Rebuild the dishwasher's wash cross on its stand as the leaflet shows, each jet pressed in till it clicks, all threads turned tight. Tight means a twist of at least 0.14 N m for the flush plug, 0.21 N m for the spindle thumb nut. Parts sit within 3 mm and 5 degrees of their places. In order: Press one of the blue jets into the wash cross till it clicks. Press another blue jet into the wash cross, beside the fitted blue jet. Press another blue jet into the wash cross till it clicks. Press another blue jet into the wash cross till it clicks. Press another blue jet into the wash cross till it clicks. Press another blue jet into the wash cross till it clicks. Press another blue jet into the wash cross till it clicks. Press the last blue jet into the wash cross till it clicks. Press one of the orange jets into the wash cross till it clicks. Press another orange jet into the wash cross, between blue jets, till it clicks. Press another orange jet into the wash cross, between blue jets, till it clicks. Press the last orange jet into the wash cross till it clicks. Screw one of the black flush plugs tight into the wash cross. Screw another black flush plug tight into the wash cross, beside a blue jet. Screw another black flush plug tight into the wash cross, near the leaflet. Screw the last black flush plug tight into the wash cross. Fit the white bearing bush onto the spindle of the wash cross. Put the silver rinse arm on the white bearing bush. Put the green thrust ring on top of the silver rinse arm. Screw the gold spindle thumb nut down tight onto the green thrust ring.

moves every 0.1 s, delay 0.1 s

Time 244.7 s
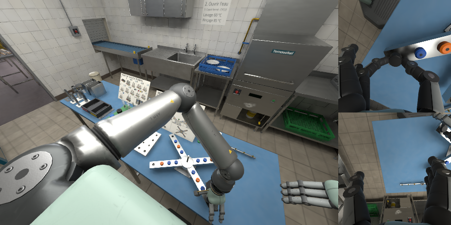C543 R612612264500600500414500551126t500425645i523574647m500574647r477574647e633523196 L549674279499600491505509599022t500522644i523422645m500482646r477422645e508556328 E530543

L498500499500553500500e508503492
L498499498500553499500e511500490
L498500498500552499500e509503491
L498500499500552500500e505513494
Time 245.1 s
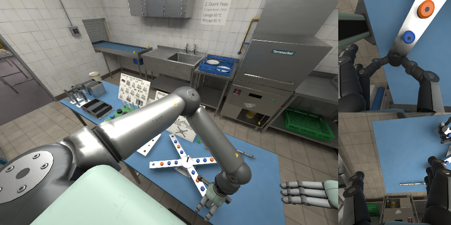C543 R612612264500600500414500551126t500425645i523574647m500574647r477574647e633523196 L549675279493600494575510566022t500522644i523422645m500482646r477422645e511557325 E530543

L498500499500553500500e502518496
L498500499500553499500e502514496
L498500499501553499500e504509494
L498500499501551500500e506502493
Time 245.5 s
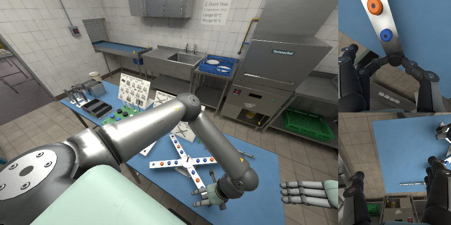C543 R612612264500600500414500551126t500425645i523574647m500574647r477574647e633523196 L549675279490600500599510492022t500522644i523422645m500482646r477422645e513562323 E530543

L498500499500545500500e504500496
L498500499500536499500t500489497i500501500m500515495e501505498
L498499499500521499500t500496499i500501500m500505499
L498499500500504500500t500501500i500499500m500501500
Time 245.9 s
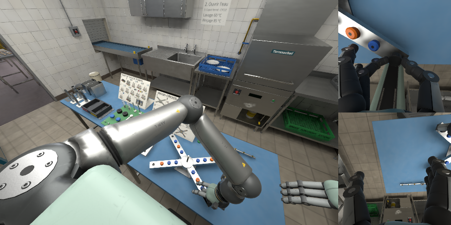C543 R612612264500600500414500551126t500425645i523574647m500574647r477574647e633523196 L549675279492600506576510436022t500521644i523422645m500482646r477422645e514564321 E530543

L498498500500485500500i500499500m500500499
L498498499500469500500t500501500
L499498500500457500500t500501500m500500499
L499498501500449501500t500503500m500498500
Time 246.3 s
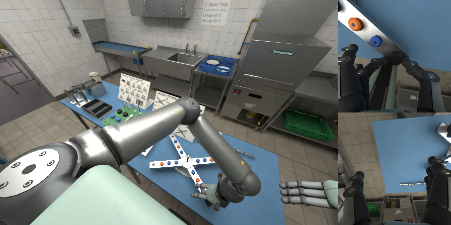C543 R612613264500600500414500551126t500425645i523574647m500574647r477574647e633523196 L549675278491600503592510461026t500523644i523421645m500480646r477422645e513566322 E530543

L499499501500445501500m500498500e491510507
L499499501500445500500m500498500e491505508
L499499500500445500500i500493497m500497500r500493496
L499499500500445501500i500486492r500486492e487508509
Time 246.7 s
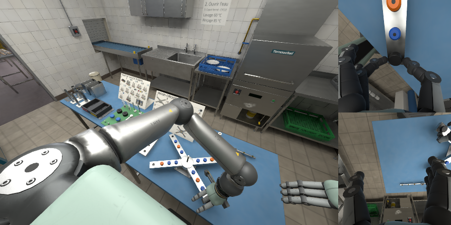C543 R612612264500600500414500551126t500425645i523574647m500574647r477574647e633522196 L549674279491600496591510541030t500526644i523421645m500478646r477422645e508570326 E530543

L498499500500445501500i500485491r500484491e489503508
L498499500500445500500i500487491m500499501r500484490
L498500500500445500500i500489492m500499501r500488491
L498500501500445500500i500492494e487509507
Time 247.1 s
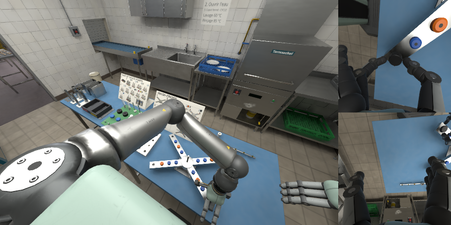C543 R612612264500600500414500551126t500425645i523574647m500574647r477574647e633523196 L549674279497599490531510595033t500526644i523405635m500476646r477404635e502574330 E530543

L498499500500445500500i500495496r500496496e491502506
L498499499500446501500i500498498r500498498
L498499499499445501500i500499499e491511502
L498499500500446500500i500498498r500499499e496502502
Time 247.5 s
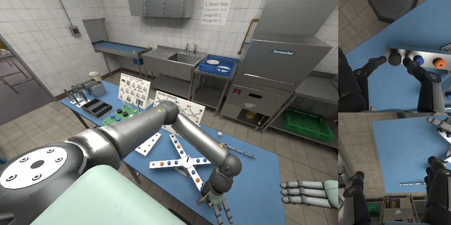C543 R612612264500600500414500551126t500425645i523574647m500574647r477574647e633523196 L549674279504600491450510586033t500526644i523399631m500475647r477398630e496578333 E530543

L498499499500445500500
L499500499500445500500e499510497
L498500499500446500500e506501496
L499499499500448500500i500498498m500502500e510496495
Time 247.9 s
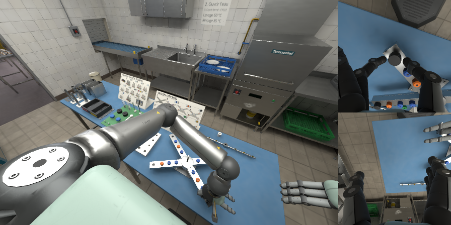C543 R612612264500600500414500551126t500425645i523574647m500574647r477574647e633523196 L549674279510600498403510521033t500526644i523399631m500475647r477398629e495581332 E530543

L499500499500454500500t500496501m500505500e512493494
L499501499500461500500m500506500e513490494
L499500499500477500500m500506500
L498499500500492500500t500495500m500506500
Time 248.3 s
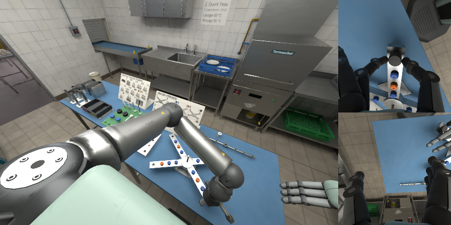C543 R612612264500600500414500551126t500425645i523574647m500574647r477574647e633523196 L549674279509599504410510459026t500524645i523400632m500480647r477398629e500578330 E530543

Lt500497499m500504499
L498499500500500500500t500492497i500499499m500512495r500503503
L498499499500502500500t500487495i500503502m500521491r500506505
L498499499500514500500t500485494i500506504m500523489r500506505
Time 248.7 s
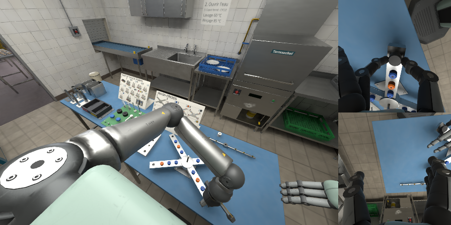C543 R612612264500600500414500551126t500425645i523574647m500574647r477574647e633523196 L549674279509599504410510457023t500521645i523402633m500481647r477400631e500578330 E530543

L498498499500529500500t500485495i500506505m500524490r500506505e499489505
L498498499500542500500i500504503r500506505
L499498499500550499500r500507505
L499498499500554499500i500502501r500507505e500482505
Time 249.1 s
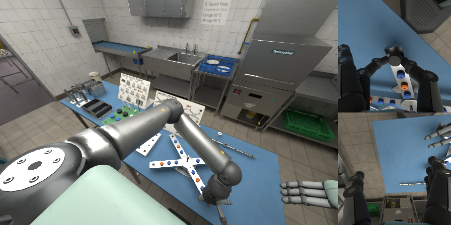C543 R612612264500600500414500551126t500425645i523574647m500574647r477574647e633522196 L549674279510600500401510503022t500521645i523409639m500482647r477406636e500574331 E530543

L499498499500556499500r500506504
L499498499500556500500i500502501r500506504
L499498499500555500500i500504502r500504502e509481497
L499498499500555499500
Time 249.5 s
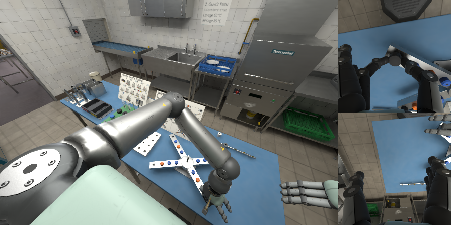C543 R612612264500600500414500551126t500425645i523574647m500574647r477574647e633523196 L549674278506600492436510576022t500521645i523412640m500482647r477414642e501567332 E530543

L499498499500555499500t500485494i500505502
L499498498500555499500i500505502r500503501e517481488
L500498498500554499500i500505502r500504502e517486487
L500498498500554500500i500505502m500522490r500504502e513492488
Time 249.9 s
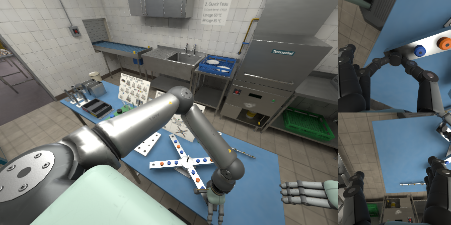C543 R612612264500600500414500551126t500425645i523574647m500574647r477574647e633523196 L549675278499600490514510599022t500522645i523418643m500483647r477417643e507559328 E530543

L500498498500555500500r500504502e511499489
L500499498500556499500e510503490
L500499498500555499500e507505492
L499498498500555499500e504515495
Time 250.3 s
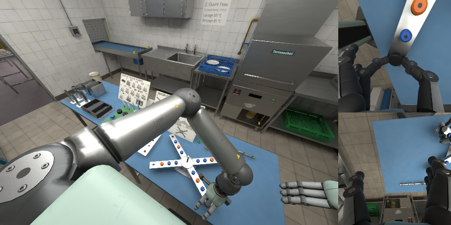C543 R612613264500600500414500551126t500425645i523574647m500574647r477574647e633522196 L549675279491599495582510556022t500522645i523422645m500482647r477421645e512558324 E530543

L499498497500555499500e502518496
L499498497500555499500e503512495
L499499497500554499500e506502493
L499498497500548499500
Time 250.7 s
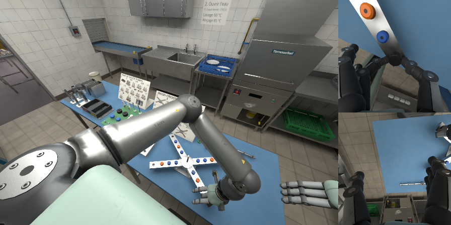C543 R612612264500600500414500551126t500425645i523574647m500574647r477574647e633523195 L549675278490599503594510467022t500521645i523422645m500482647r477421645e514563321 E530543

L499498497500539499500t500488496m500519493r500501500e503500497
L499498497500523499500t500495499m500507498e498508501
L499497497500507500500t500501500m500501500r500499500
L499498498500487500500m500501499r500499500
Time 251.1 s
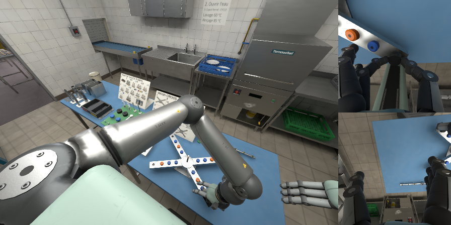C543 R612612264500600500414500551126t500425645i523574647m500574647r477574647e633523196 L549674278492599506575510435023t500521645i523422645m500480647r477422645e515563321 E530543

L499498499500470500500t500502500m500501499
L499499500500457500500t500502500m500501499
L499499501500449500500t500503500i500498499m500499499r500499499
L499500502500446500500t500504500i500492496m500495499r500492496e489510509
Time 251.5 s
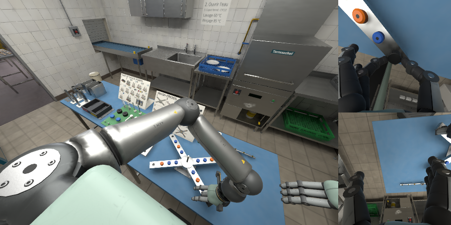C543 R612612264500600500414500551126t500425645i523574647m500574647r477574647e633523196 L549674278490599501599510488027t500523645i523422645m500479647r477421645e511569324 E530543

L499500502500445500500i500484491r500486492e491505508
L499499501500445501500i500485491m500497500r500485491
L498499500500446501500i500488492r500488491e487509509
L498499501500445500500i500491494r500489492e488504509
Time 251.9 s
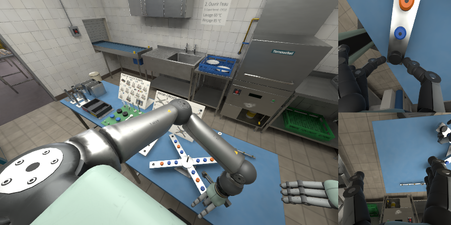C543 R612612264500600500414500551126t500425645i523574647m500574647r477574647e633522196 L549674278491599494581510557034t500526645i523408637m500475646r477407637e507571327 E530543

L498499501500445500500i500494495r500492494
L498499500500445500500i500495496r500495496
L498500500500445500500e486511507
L498500500500445500500i500497498r500499499e490503506
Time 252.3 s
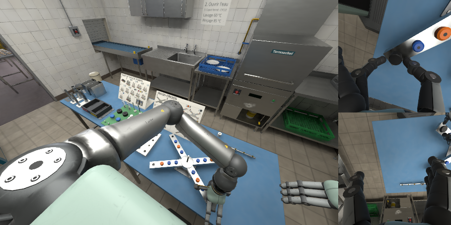C543 R612612264500600500414500551126t500425645i523574647m500574647r477574647e633523196 L549674278500600490502510599034t500527645i523399630m500475646r477399631e499576331 E530543

L498499500500445501500
L498499499499445501500e490511503
L498499500500445500500e496502502
L497499499500446500500
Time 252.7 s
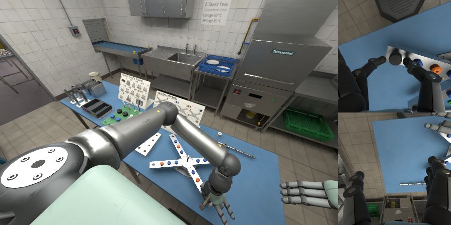C543 R612612264500600500414500551126t500425645i523574647m500574647r477574647e633523196 L549674279506600492435510575034t500527645i523397629m500475646r477399631e496579333 E530543

L498500499500445500500e499510497
L498500499500446500500e505502496
L499499498500447500500t500499500m500501500e510497495
L499500498500453500500t500496500m500504500e512493495
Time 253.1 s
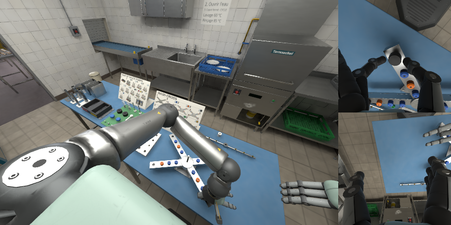C543 R612612264500600500414500551126t500425645i523574647m500574647r477574647e633523196 L549674278510599500401510503034t500527645i523397629m500475646r477399630e496581332 E530543

L498500499500460500500t500495500m500505500e513490494
L498499499500475500500t500495500
Lt500495500m500505500
Lt500495500m500500501e502497500
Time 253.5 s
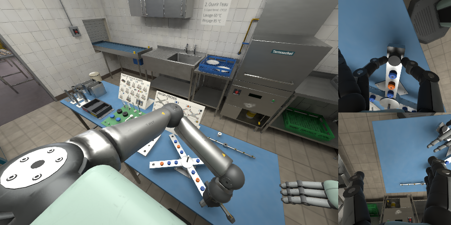C543 R612612264500600500414500551126t500425645i523574647m500574647r477574647e633523196 L549674278509599505411510456025t500522645i523397629m500479647r477399630e500579330 E530543

L499500500500500500500t500499499m500503499
Lt500494498i500502502m500512496r500501500
L499499500500501500500t500488496i500505504m500520492r500504503
L499499500500513500500t500485495i500508506m500523491r500507505
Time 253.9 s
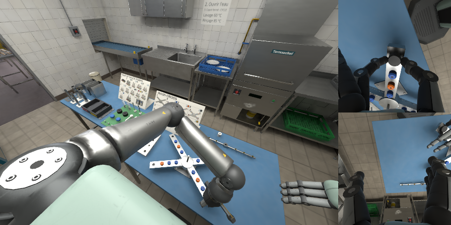C543 R612612264500600500414500551126t500425645i523574647m500574647r477574647e633523196 L549674278509599505411510456023t500521645i523398630m500480646r477401632e501577330 E530543

L499499500500528500500t500485494i500507505r500506504
L499499500500541499500i500506505r500503502
L499499500500550499500i500507504r500501501e498485506
L499499500500553499500i500507504
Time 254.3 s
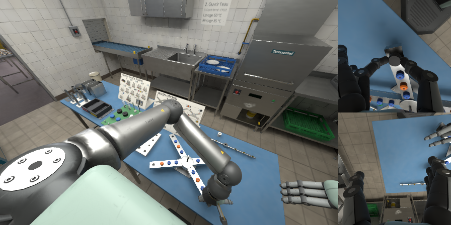C543 R612612264500600500414500551126t500425645i523574647m500574647r477574647e633523196 L549674278510600500401510502022t500520645i523406636m500481646r477412641e500575331 E530543

L500499500500555500500i500507504e504481502
L500499500500556500500i500507504r500499499
L501499499500555499500i500507504
L501499499500555499500i500507504e512481494
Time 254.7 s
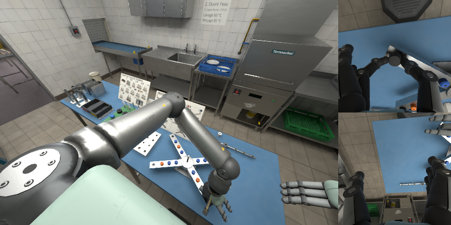C543 R612612264500600500414500551126t500425645i523574647m500574647r477574647e633523196 L549674279505600492443510581022t500521645i523417643m500481646r477411640e502566332 E530543

L501499499500555499500i500505503r500503502
L501499498500555499500
L501499498500555499500
L501499498500555499500e515490487
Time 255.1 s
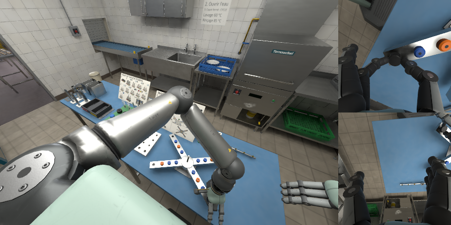C543 R612612264500600500414500551126t500425645i523574647m500574647r477574647e633523196 L549674279499600490511510599022t500521645i523421645m500482646r477413642e507559329 E530543

L501499497500555500500i500500499r500499499e512499488
L501499497500555499500e509507491
L500499497500555499500r500500499e509507491
L500499496500555499500i500501500r500502501e506513493
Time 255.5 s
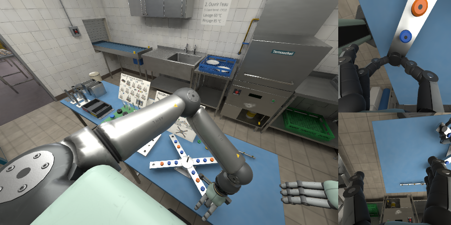C543 R612612264500600500414500551126t500425645i523574647m500574647r477574647e633522196 L549674279492599494581510558022t500521644i523422645m500481646r477414641e512558324 E530543

L500499496500555499500i500501500r500504502e503517495
L499499496500556499500r500505503e504512494
L499499496500554499500e507503492
L499499496500549499500e505502494
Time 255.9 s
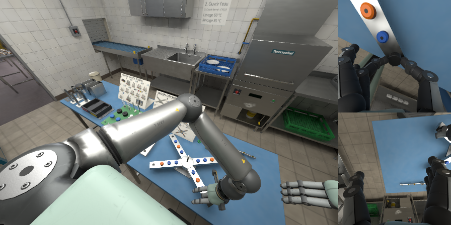C543 R612612264500600500414500551126t500425645i523574647m500574647r477574647e633523196 L549674279490599502597510478022t500520644i523423645m500481646r477418643e514562322 E530543

L498499496500540500500t500487496m500519493e502505497
L498499496500525500500t500495499m500508498r500500499e501505498
L498498497t500501500m500501500r500499499e500500500
L498498497500490499500m500500499
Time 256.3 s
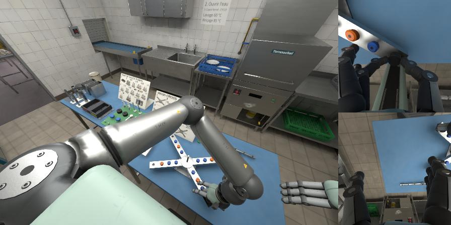C543 R612612264500600500414500551126t500425645i523574647m500574647r477574647e633523196 L549674278492599507575511435023t500520645i523423645m500480647r477420644e515563320 E530543

L498499498500472500500t500501499m500500499
L499499499500458500500t500501500
L499499500500450500500t500503500i500495498m500499500r500496498
L499500502500446500500t500504500m500497500e488513509
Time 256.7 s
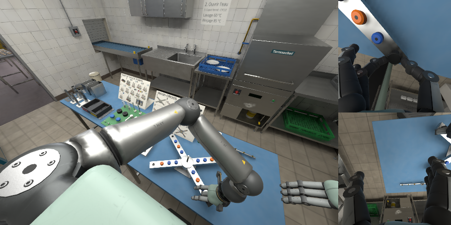C543 R612612264500600500414500551126t500425645i523574647m500574647r477574647e633522196 L549674278490599503597510476026t500522644i523423645m500478646r477419643e513566322 E530543

L499500502500445500500i500495498r500495498e490506508
L499499501500445500500i500490494r500491494
L498499500500446500500t500502500i500485491r500488492e486509510
L498500500499445501500i500485490r500490492e487505510
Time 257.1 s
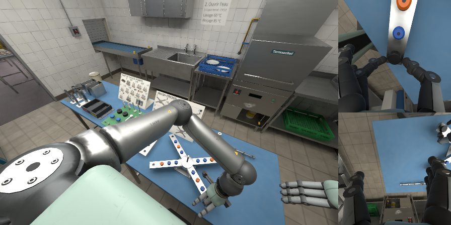C543 R612612264500600500414500551126t500425645i523574647m500574647r477574647e633523196 L549674278492600494577510563032t500525644i523411639m500476646r477408638e506572327 E530543

L498499501499444500500i500488492r500490493
L498499501500445500500i500493495r500493495
L498499500500446501500i500495496r500495496e485513507
L498499500500446501500e491502506
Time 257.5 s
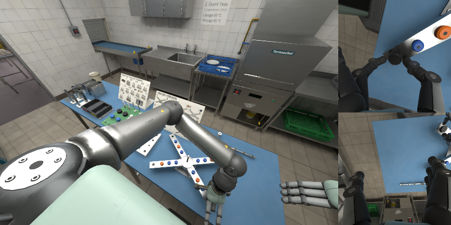C543 R612612264500600500414500551126t500425645i523574647m500574647r477574647e633523196 L549674279499599490514510599033t500526644i523399631m500475646r477398630e500576331 E530543

L498499499500445500500
L498500499500445500500r500498498e489511503
L497500499500445500500e495504502
L497499499500445500500r500497497e500501500
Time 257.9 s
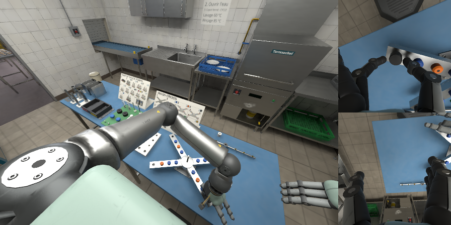C543 R612612264500600500414500551126t500425645i523574647m500574647r477574647e633523196 L549674278506600492436510577033t500526644i523398629m500475646r477400631e495580333 E530543

L498499500500445500500
L498499499499446500500e504502496
L498500498499447501500r500498498e509497495
L499500498500452501500t500497500m500504500e513494493
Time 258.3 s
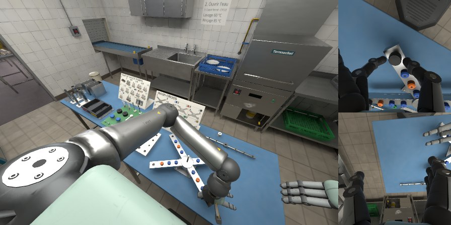C543 R612612264500600500414500551126t500425645i523574647m500574647r477574647e633523196 L549674278510599499401510505033t500526644i523397629m500475646r477400631e496581332 E530543

L499500499500460500500t500496500m500505500e513491494
L499500499500474500500
L498500499500489500500t500496500m500505500e504497498
Lt500496500m500500501
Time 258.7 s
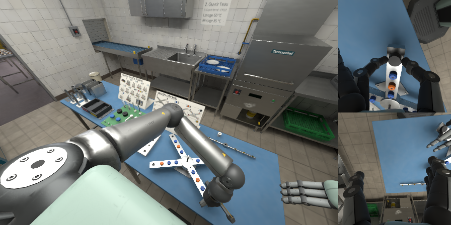C543 R612612264500600500414500551126t500425645i523574647m500574647r477574647e633523196 L549675278509600504411510456026t500523644i523397629m500479647r477400632e501578330 E530543

Lt500499501m500499500
Lt500497499i500501501m500508497r500498498
Lt500492497i500506505m500518493r500501500
L499500500500505500500t500486495m500524490r500504503
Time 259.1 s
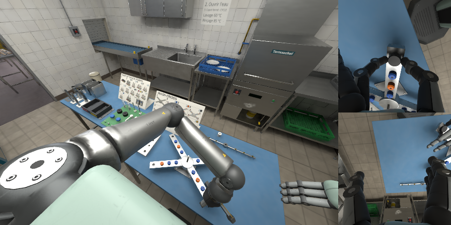C543 R612612264500600500414500551126t500425645i523574647m500574647r477574647e633523196 L549675278509600504411510456023t500521645i523399630m500480646r477402633e501578329 E530543

L498499500500518500500t500487495i500506505r500505504
L498499500500533499500t500486495i500506505r500504503
L498499500500545499500i500506505m500522491r500503502e498486506
L498499501500552500500i500507505
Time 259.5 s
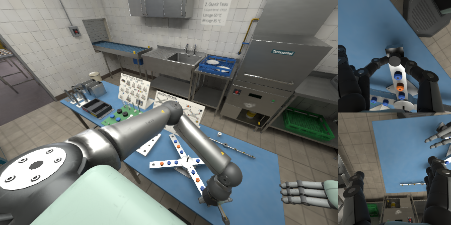C543 R612612264500600500414500551126t500425645i523574647m500574647r477574647e633523196 L549675278510599501401510490022t500521644i523405636m500481646r477409639e500576331 E530543

L499499501500555500500r500501500
L500499500500555499500e503483502
L500499500500555499500i500503502
L500499500500555499500i500504502e510482496
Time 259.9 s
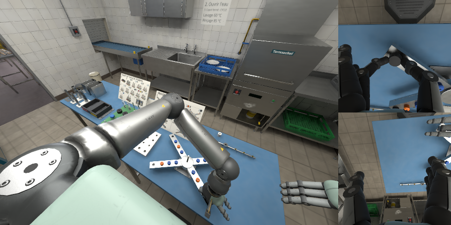C543 R612612264500600500414500551126t500425645i523574647m500574647r477574647e633523196 L549675279507600493426510566022t500521644i523411640m500481646r477415643e501569332 E530543

L501499499500555499500
L501499499500555499500e517480489
L501499498500555499500i500504502
L501499498500555499500e515493488
